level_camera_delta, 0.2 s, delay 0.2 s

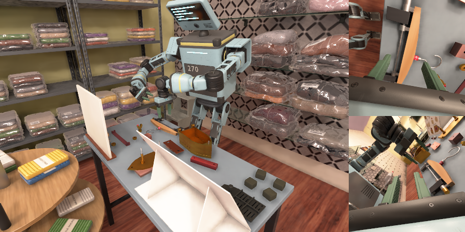R -191 453 1372, 65 -1 -76, -59 63 -51, 32. L -76 503 1167, 0 100 0, -76 0 -65, 69. Base. Camera 609, -1 40 91, 100 3 0

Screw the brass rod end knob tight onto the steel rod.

R500500500 L500484500500500500500 B500500500
